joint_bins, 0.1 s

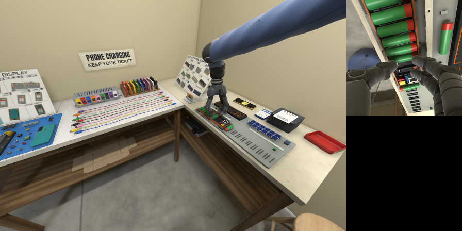R joints 126 1 -131 86 -70 45 -143, 780 11 54, -16 -20 -97, 59 -80 7, 29, tips 0 -26 176, 15 25 178, -15 25 178. Torso joints 446. Camera 136 31 476, 74 31 -60, 38 -92 0

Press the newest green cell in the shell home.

128 128 128 128 128 128 128 50 128 128 128 128 128 128 128 128 128 128
